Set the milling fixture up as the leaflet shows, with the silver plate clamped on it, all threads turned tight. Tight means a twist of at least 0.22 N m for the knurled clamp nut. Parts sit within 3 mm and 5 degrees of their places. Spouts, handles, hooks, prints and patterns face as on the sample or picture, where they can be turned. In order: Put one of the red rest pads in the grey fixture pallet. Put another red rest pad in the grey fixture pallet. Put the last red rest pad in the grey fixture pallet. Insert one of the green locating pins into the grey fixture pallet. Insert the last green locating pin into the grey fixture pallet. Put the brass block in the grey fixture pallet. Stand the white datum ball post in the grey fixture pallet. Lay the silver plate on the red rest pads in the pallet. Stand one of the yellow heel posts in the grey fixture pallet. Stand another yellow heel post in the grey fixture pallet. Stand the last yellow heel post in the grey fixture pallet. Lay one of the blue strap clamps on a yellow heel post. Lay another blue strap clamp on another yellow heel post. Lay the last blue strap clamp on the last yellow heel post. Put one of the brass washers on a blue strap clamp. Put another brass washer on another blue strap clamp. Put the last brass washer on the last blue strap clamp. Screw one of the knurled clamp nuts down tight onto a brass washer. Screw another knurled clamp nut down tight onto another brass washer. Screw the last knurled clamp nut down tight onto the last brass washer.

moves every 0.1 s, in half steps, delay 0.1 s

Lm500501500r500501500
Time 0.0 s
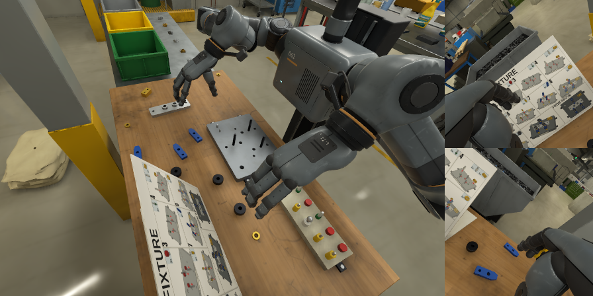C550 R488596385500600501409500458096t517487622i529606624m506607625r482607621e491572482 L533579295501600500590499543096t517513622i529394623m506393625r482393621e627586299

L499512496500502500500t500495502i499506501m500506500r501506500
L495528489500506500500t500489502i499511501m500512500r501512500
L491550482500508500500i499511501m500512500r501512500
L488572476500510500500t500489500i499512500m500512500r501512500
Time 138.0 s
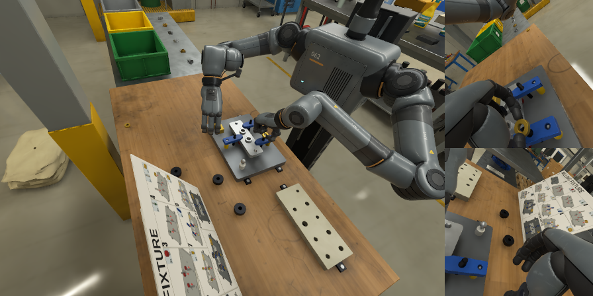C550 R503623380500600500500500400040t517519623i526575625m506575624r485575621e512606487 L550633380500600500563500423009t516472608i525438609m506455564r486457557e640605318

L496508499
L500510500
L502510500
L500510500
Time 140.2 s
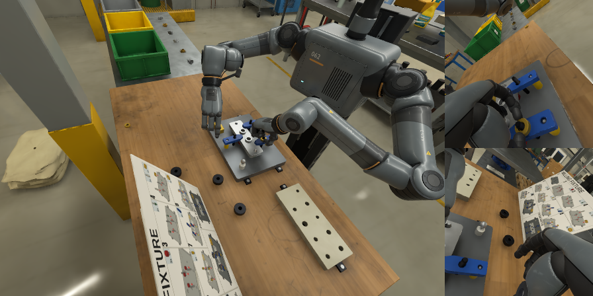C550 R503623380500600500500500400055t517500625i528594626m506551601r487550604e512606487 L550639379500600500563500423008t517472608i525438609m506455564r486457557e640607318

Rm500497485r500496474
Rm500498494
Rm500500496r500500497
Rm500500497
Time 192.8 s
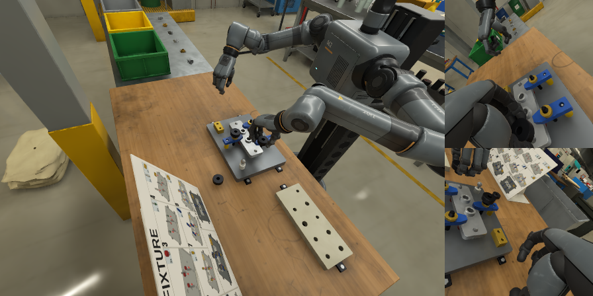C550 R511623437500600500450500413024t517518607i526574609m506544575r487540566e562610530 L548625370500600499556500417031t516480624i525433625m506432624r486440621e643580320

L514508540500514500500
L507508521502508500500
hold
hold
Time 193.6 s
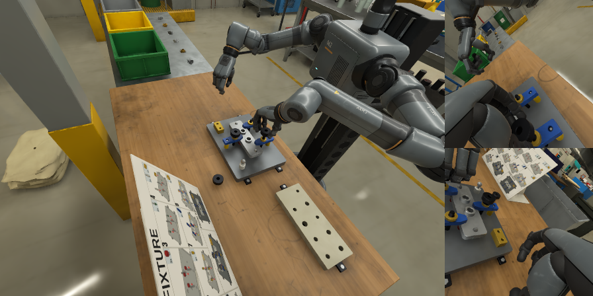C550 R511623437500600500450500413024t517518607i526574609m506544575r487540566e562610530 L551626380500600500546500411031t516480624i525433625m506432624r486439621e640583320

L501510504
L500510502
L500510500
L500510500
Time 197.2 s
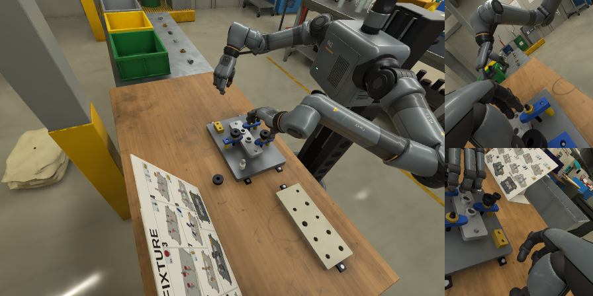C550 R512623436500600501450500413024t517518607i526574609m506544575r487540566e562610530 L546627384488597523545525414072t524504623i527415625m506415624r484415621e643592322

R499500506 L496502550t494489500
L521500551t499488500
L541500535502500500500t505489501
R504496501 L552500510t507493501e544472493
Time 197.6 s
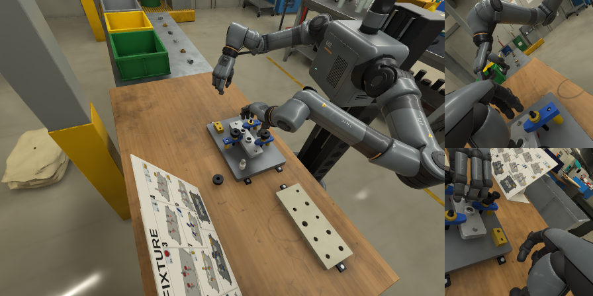C550 R511623437500600501450501413024t517518607i526574609m506544575r487540566e562610530 L543628391488597522544525414065t507496622i527415625m506415624r484415621e638594322

R505496497 L547502480t507501501
R502498493 L531504459t507507501
L505506452t505513501
R499502494 L482506451t501519501
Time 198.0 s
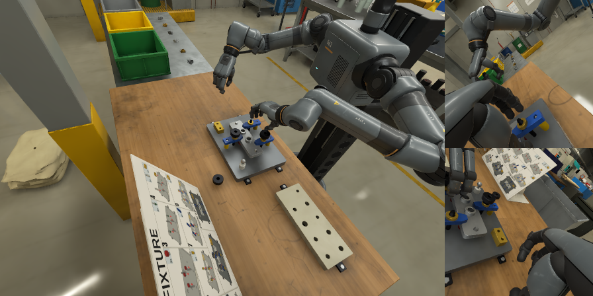C550 R512622438500600500450500414024t517518607i526574609m506544575r487540566e562610530 L552627391488596524543526414046t519478623i527415625m506415624r484415621e646589321

L461506466t495521500
R495504497 L448508488t488518499
R492504502 L450506516t487507499
L470502538t490499500
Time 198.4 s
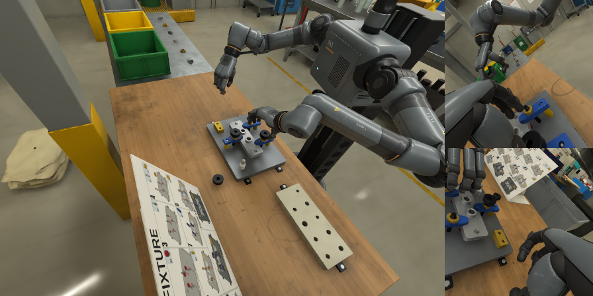C550 R512622436499600501450500413024t517518607i526574609m506544575r487540566e562610530 L547627383488597523545526414071t524503623i527415625m506415624r484415621e643591321

R500498508 L498500550t495494500
L520500547t500492501
L541500531t506490501
R504498501 L552500510t512493502e544470493
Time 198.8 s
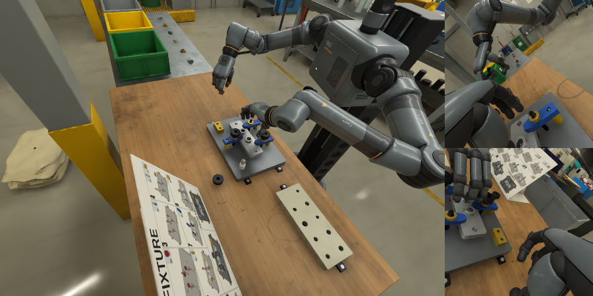C550 R511623437500600501450500413024t517518607i526574609m506544575r487540566e562609530 L543628391488597523543526414069t504500621i527415625m506415624r484415621e637594322

R508496498 L552502485t515500502
R507496494 L538504462t513509501
L511506450t507515501
R498502492 L484508450t501518500
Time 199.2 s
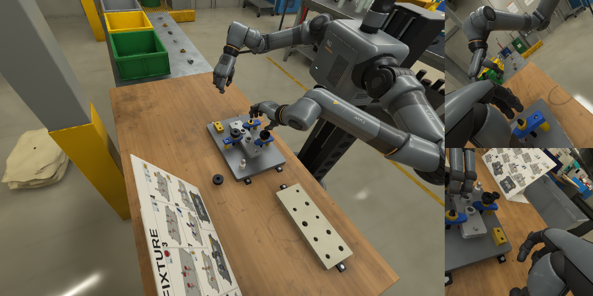C550 R512622438500600500450500414024t517518607i526574609m506544575r487540566e562609530 L552627391488597523543526414049t520481623i527415625m506415624r484415621e646589321

L480508468t497518500
R496502501 Lt492511499
R497500505 L496500501
Lt495496500
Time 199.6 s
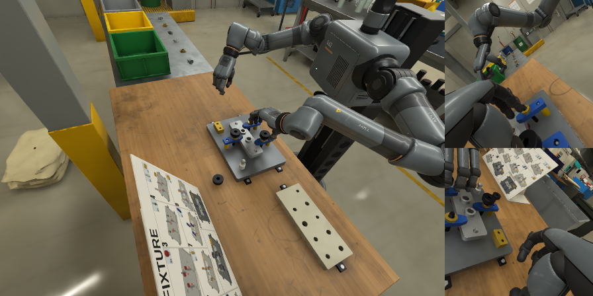C550 R511623436500600501450500413024t517518607i526574609m506544575r487540566e562609530 L549628383488597523544526414068t522500623i527415625m506415624r484415621e647590321

R503500503 L500500502t497491500
Lt498490500
R498500499 L498500500t498490500
Lt498490500
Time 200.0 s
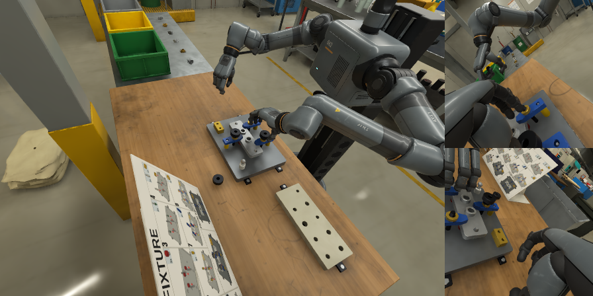C550 R512623437500600501450500413024t517518607i526574609m506544575r487540566e562610530 L550628384489597523544526414067t518498623i527415625m506415624r484415621e646590321

L495498503t498490500
L476498502t498489500
L457498502t498488501
R499502502 L456498523t498486500
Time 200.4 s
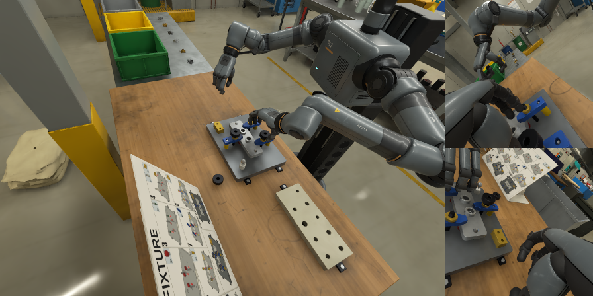C550 R512622436500600501450500413024t517518607i526574609m506544575r487540566e562609530 L548628383489597523544525414066t517497623i527415625m506415624r484415621e645591321

L470500546t500487500
L499498554t502491500
L526498547t502498500e505488497
L543500525t502506500e531474492
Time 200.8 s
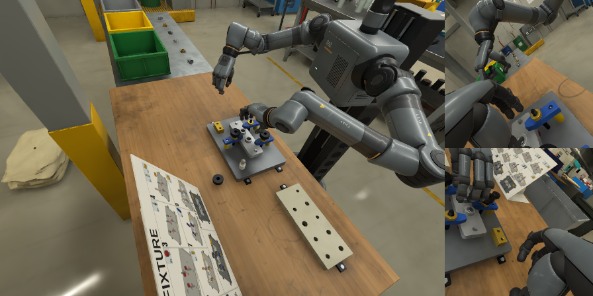C550 R511623437500600500450500414024t517518607i526574609m506544575r487540566e562609530 L542628391489597523544525414053t515484623i527415625m506415624r484415621e636594322

R501500496 L549502500t501508500
L544502477
L531502458t500509500
L503502446t499510500
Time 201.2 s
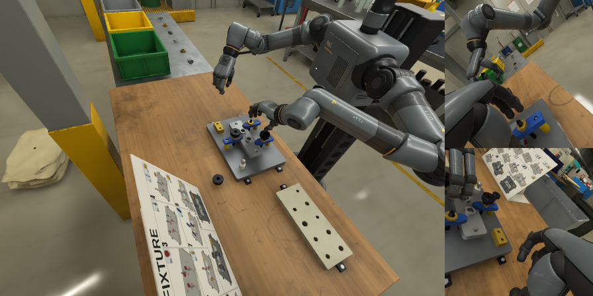C550 R511623437500600500450500414024t517518607i526574609m506544575r487540566e562610530 L551628392488597523544526414053t518484623i527415625m506415624r484415621e645588321

R500500498 L475502446500500500500t497511500
L453502466t495508500
L441502494t494503500
R497502503 L450498524t496499500
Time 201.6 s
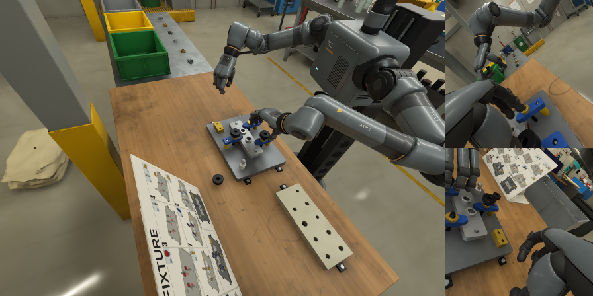C550 R512622436500600501450500413024t517518607i526574609m506544575r487540566e562610530 L549628383488597523545526414066t518497623i527415625m506415624r484415621e646589321

L472498544t498496500
L500498551t500495500e482500500
L524500548t502494500e505486497
L546502530t506494501
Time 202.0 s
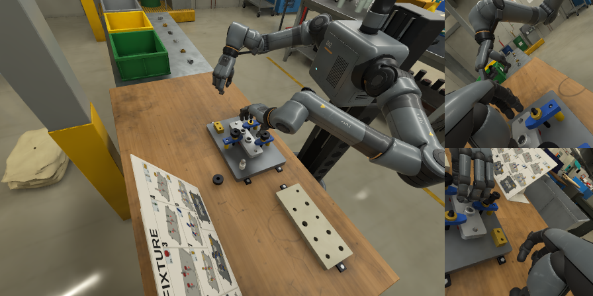C550 R511623437500600501450500413024t517518607i526574609m506544575r487540566e562610530 L541628390488597523544526414065t511496623i527415625m506415624r484415621e637592322

L557502507t508498501
L550502478t508504501
L534504455t505507501
L505504445t501508500
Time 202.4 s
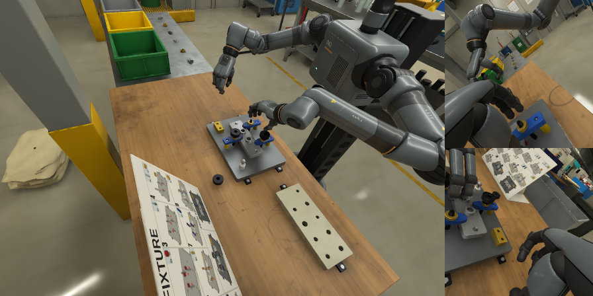C550 R512623437500600500450500413024t517518607i526574609m506544575r487540566e562610530 L551628392488597523544526414054t518485624i527415625m506415624r484415621e645587321

L481504449t497500500i500502500m500503500r500503500
L479504466493500496500t495497499i500504499m500505500r500505500
L488506484484500492500t493500500i500504500
L497508495477500489500i500505500m500505500r500505500
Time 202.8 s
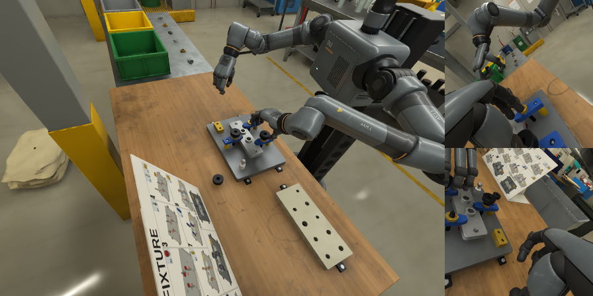C550 R512623436500600500450500413024t517518607i526574609m506544575r487540566e562610530 L551629383489597521545524414058t521491624i527417625m506417624r484417621e647587321

L503510495472500488500t498497500i500501500m500501500r500505500
L505508495477500489500t500486499i500506500m500502500
L505506495484500492500t501474496i499512498m500505499r500503500
L503504497491500496500t500499500i500505500m500505500r500504500
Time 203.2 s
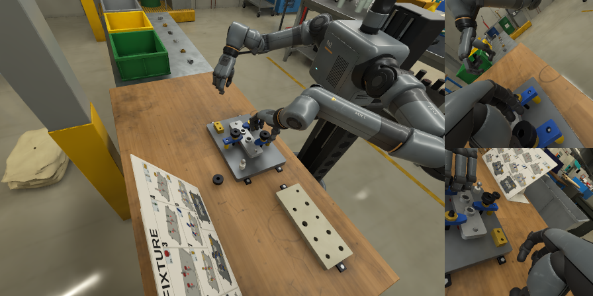C550 R511623437500600500450500413024t517518607i526574609m506544575r487540566e562610530 L551631381498600504546504411050t517488624i527421625m506421624r485423621e642582320

L500500500t500504500i500504500m500505500r500505500
Li500502501m500504501r500505500
Li500504500m500504500r500505500
Li500504500m500505500r500505500
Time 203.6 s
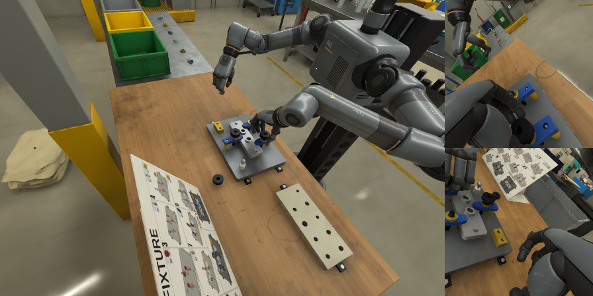C550 R511623437500600500450500413024t517518607i526574609m506544575r487540566e562610530 L551631380500600500546500411040t517485623i526428625m506427624r485428621e640582320

Li500505500m500505500r500505500
Lm500505500r500505500
Li500499500m500505500r500505500
Lt500494500i500503499m500501499r500505500
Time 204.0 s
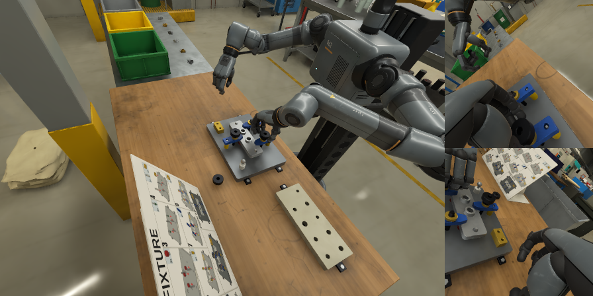C550 R511623437500600500450500413024t517518607i526574609m506544575r487540566e562610530 L551631380500600500546500411037t517485623i525432625m506432625r486434621e640582320

Lt501482497i499509497m500504498
Lt502471493i499516495m500507497
hold
Lt502474494i499517495m500509497
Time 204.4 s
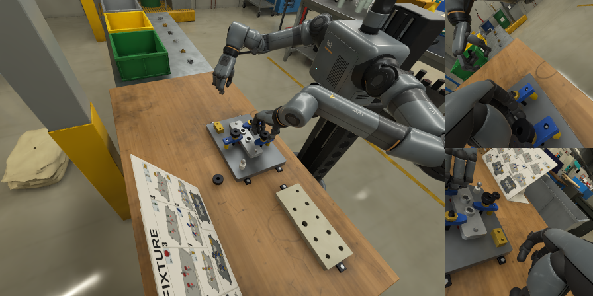C550 R511623437500600500450500413024t517518607i526574609m506544575r487540566e562610530 L551631380500600500546500411031t517480623i525433624m506433624r486438621e640582320

Lm500510497r500502500
Lt503472493i498518495
Lt503471492i498519494r500501500
hold
Lm500510496
L500500500500506500500
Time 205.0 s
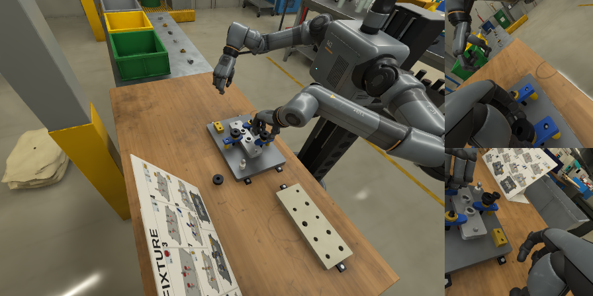C550 R511623437500600500450500413024t517518607i526574609m506544575r487540566e562610530 L551631380500600500546500411030t516480623i525434625m506434625r486440621e640582320

L500500500500530500500
L500500500500556500500
L500500500500568500500
L498500500498570500500
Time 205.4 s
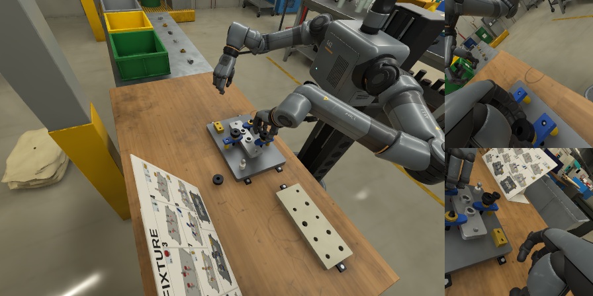C550 R511623437500600500450500413024t517518607i526574609m506544575r487540566e562610530 L551631380500600500520501402030t517480623i525434625m506434624r486440621e636587321

L498500500498570500500
L498500500498570499500
L498500500498570499500
L498500500500572500500
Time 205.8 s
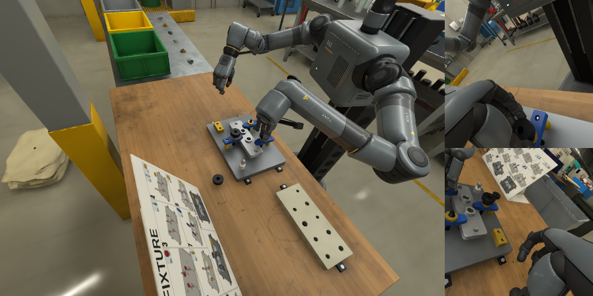C550 R512623437500600501450500413024t517518607i526574609m506544575r487540566e562610530 L551631380500600500469500405029t520480623i525433625m506434624r486440621e622594325

L500500500500572500500e441492520
L498500500498568500500t497471491i498520493e444468516
L498500500498552500500e461466509
L500500500500482500500t493471491m500508497e516512496
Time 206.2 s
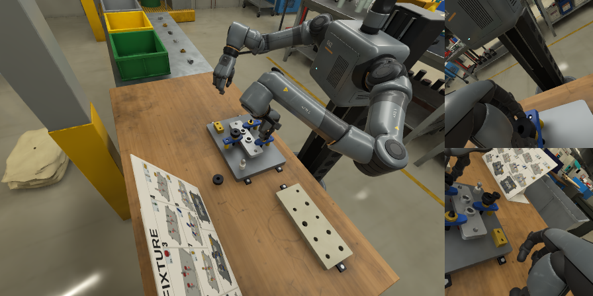C550 R512623437500600501450500413024t517518607i526574609m506544575r487540566e562610530 L551631381500600500428500431029t523479623i525432625m506435624r486440621e610593329

hold
hold
L500500502500500500500
hold
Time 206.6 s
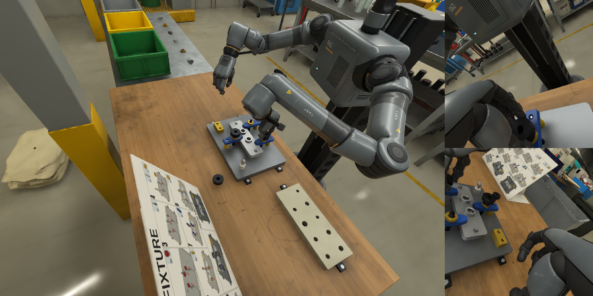C550 R512623436500600501450500413024t517518607i526574609m506544575r487540566e562610530 L551631380500600500437500422029t517479623i525432625m506434624r486440621e611594328

L500500502500502500500
L500500502500504500500e498492499
L500500502500506500500e496488499
hold
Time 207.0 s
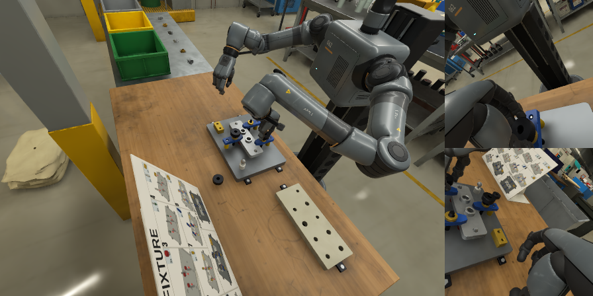C550 R511623437500600501450500413024t517518607i526574609m506544575r487540566e562610530 L551631380500600500436500423029t517479623i525432625m506434624r486440621e611594328

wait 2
L500498502t500476493i499518494m500507497
Lt500490498i499508498m500503499
Lt500501500i500499500m500499500
Lr500499500
L500498500t499501500i500498500m500498500r500497500
L500496500t499501500i500498500m500497500r500496500
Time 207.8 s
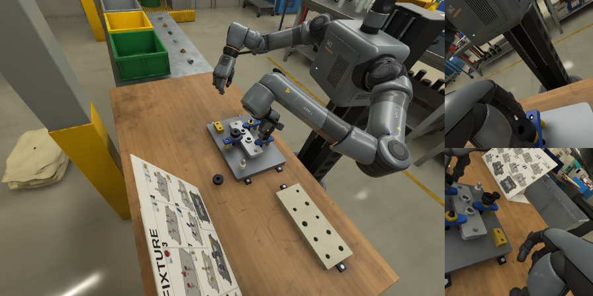C550 R511623437500600500450500413024t517518607i526574609m506544575r487540566e562609530 L552631381500600500435501424033t518482624i526431625m506433624r486440621e611593328

L500482500t499503500i500495500m500494500r499494500
L500468498t500502500r499492500e495478497
L489462490500490500500t500505500i501492500m500491500r499490500e499470494
L477462481500478500500t500503500m500493500r499490500
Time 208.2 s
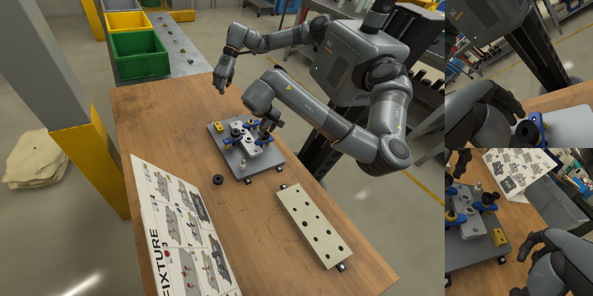C550 R511623437500600500450500413024t517518607i526574609m506544575r487540566e562610530 L551627380500600500435500424040t517484624i526427625m506428624r486433621e611591328

L468474471500470500500t500501500r499491500
L462488464500466500500
L460498462500464500500
L460502464500462500500
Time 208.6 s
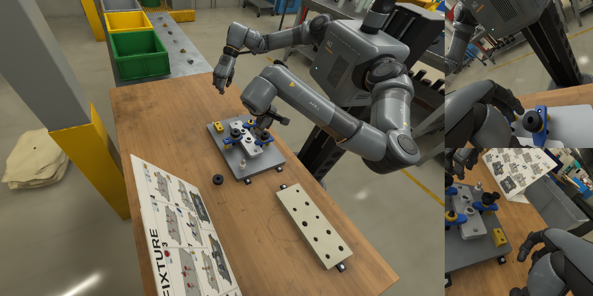C550 R511623437500600500450500413024t517518607i526574609m506544575r487540566e562610530 L545622375500600500452500412049t517486624i526421625m506421624r485422621e611587327

L460506464500462500500
L462510464500462500500
L462512464500464502500
L460512462500464502500
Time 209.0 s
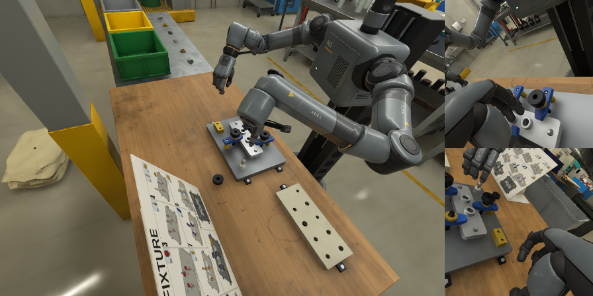C550 R511623437500600500450500413024t517518607i526574609m506544575r487540566e562610530 L536623367501600501479501402048t517486624i526421625m506421624r485421621e612587326

L460514464500464500500
L461516466498464500500
L460516464498464500500
L460516464500464500500
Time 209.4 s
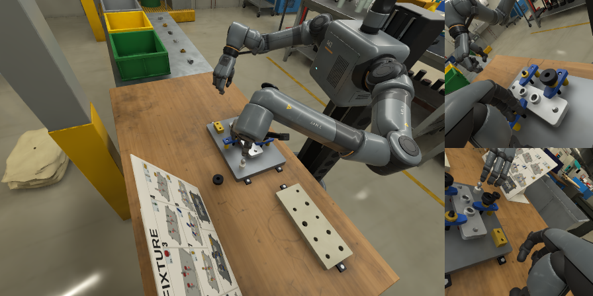C550 R511623437500600500450500413024t517518607i526574609m506544575r487540566e562610530 L528626359501600500506500400048t517486624i526421625m506421624r485421621e612588327

L460518464500462502500e502500500
L460520464500462502500e502500500
L462524464500464500500e497506503
L461528466498464500500e495506503
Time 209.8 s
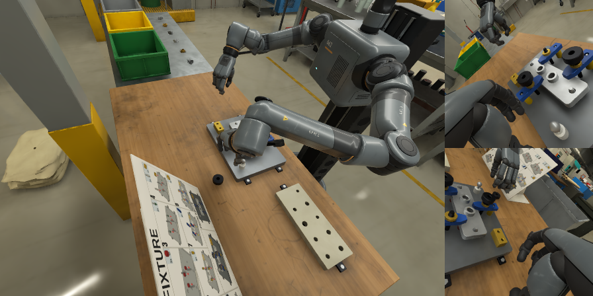C550 R511623437500600500450500413024t517518607i526574609m506544575r487540566e562610530 L519630351500600501534501406048t517486624i526421625m506421624r485421621e611588327

L461534466498464500500
L465538467500468502500
L476540477500476502500
L485538487498484500500
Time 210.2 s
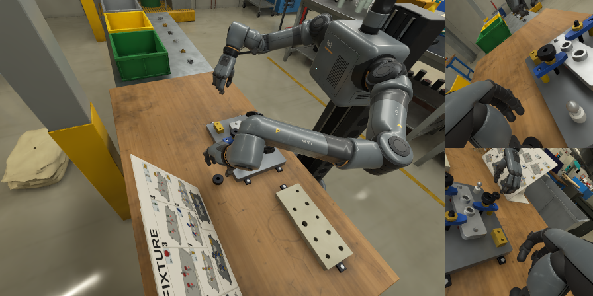C550 R511623437500600500450500413024t517518607i526574609m506544575r487540566e562610530 L511637343501600501557500418048t517486624i526421625m506421624r485421621e610591328

L492522494
L498508499
hold
hold
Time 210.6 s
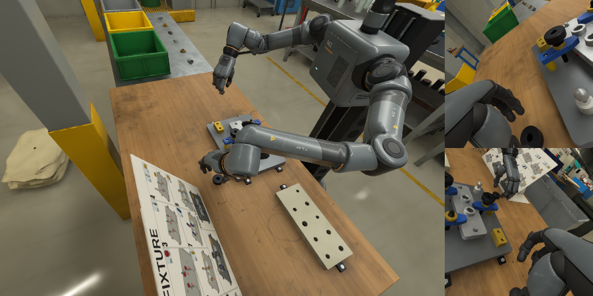C550 R511623437500600500450500413024t517518607i526574609m506544575r487540566e562610530 L509643341501600500563499422048t517486624i526421625m506421624r485421621e609593329

L503512495
L504526493t500495500i500504500m500503500r500503500
L505534495t500493500i499506500m500505500r500505500
L501532498
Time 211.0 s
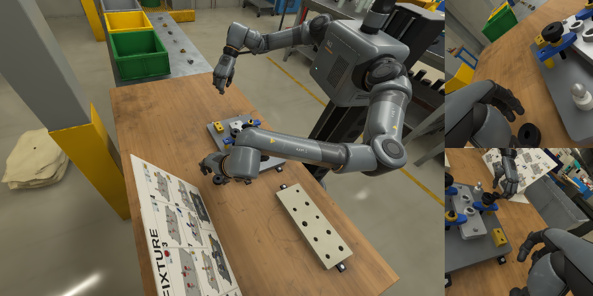C550 R511623437500600500450500413024t517518607i526574609m506544575r487540566e562610530 L509645340500600500563499422047t517485624i526421625m506422624r485422621e609594329

L500520500t500495500i499507499m500505500r500505500
Lt500496500i499507499m500505500r500505500
Lt500501500m500505500r500505500
Li500499500m500505500r500505500
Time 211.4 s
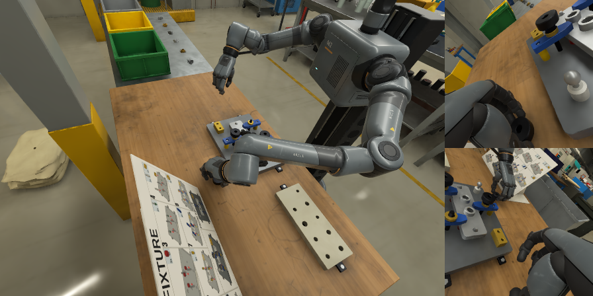C550 R511623437500600500450500413024t517518607i526574609m506544575r487540566e562610530 L509650340500600500563499422034t517479624i526429625m506428624r485428621e609595329

Lt500497500i500501500m500499500r500505500
Lt501490499i500503500m500499500
Lt501488498i500505499m500500499
L500498500t500492498m500502499
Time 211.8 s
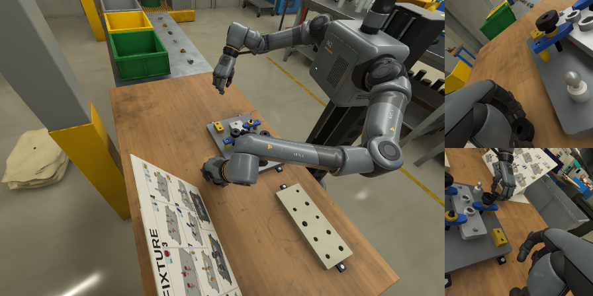C550 R511623437500600500450500413024t517518607i526574609m506544575r487540566e562610530 L509650340500600500563499422033t517479624i526429625m506429625r486434621e609595329

L500490500t500492498i500506499m500503499
L500476502
L507450513t501491499i499507499m500504499r500501500
L515428527
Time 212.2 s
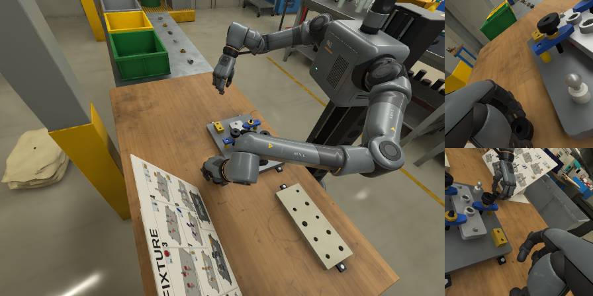C550 R511623437500600500450500413024t517518607i526574609m506544575r487540566e562610530 L509648340500600500563499422032t516477623i526429625m506429624r486434621e609595329

L526420547t502489498i499507498m500505499
L535424566t502487497i499508498e532460480
L542436578
L546446586502500500500
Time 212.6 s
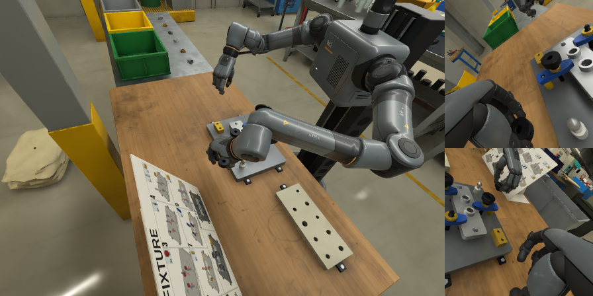C550 R511623437500600500450500413024t517518607i526574609m506544575r487540566e562610530 L514632350500600499563499422031t516478624i526430625m506430625r486435621e615588325

L547454591
L547460593
L548466595
L550472595
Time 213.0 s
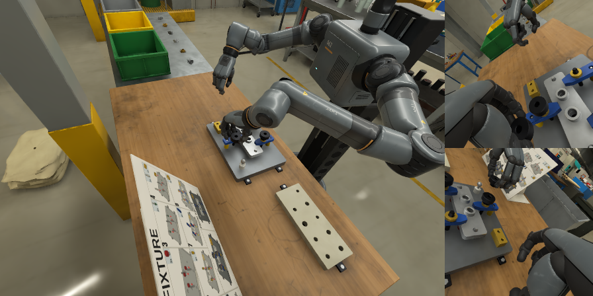C550 R511623437500600500450500413024t517518607i526574609m506544575r487540566e562610530 L524622369500600500563500422031t516477623i526430625m506429625r486435621e621582323

L550480597
L550490597
L547510591
L540528581
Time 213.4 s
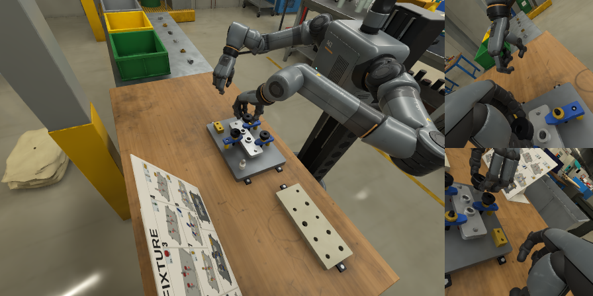C550 R511623437500600500450500413024t517518607i526574609m506544575r487540566e562610530 L535618390500600500563500422031t516477623i526430625m506429625r486435621e623580322

L527540553
L512540526
L504526507e502506500
hold
